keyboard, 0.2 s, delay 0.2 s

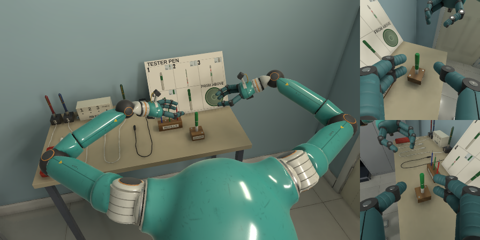R 138 646 940, -91 41 5, 5 0 100, 45, tips 0 -32 146, 12 30 147, -12 30 147. L -50 656 896, 80 39 45, 49 0 -87, 45, tips 0 32 145, 12 -30 146, -12 -30 146. Base. Camera 863, -4 62 78, 100 6 0

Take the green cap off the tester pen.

R> a10 f23 s1 j7 L> d13 f40 w9 i3 l6
